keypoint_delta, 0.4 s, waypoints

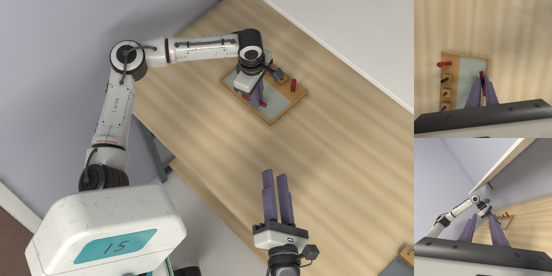R 64 1150 489, -5 0 100, 71 71 3, 36. L 38 1354 820, 7 100 -2, -53 2 -85, 11. Camera 1404, -7 89 46, 100 8 0

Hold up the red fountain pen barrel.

R500500500 L466473470539491480513496466
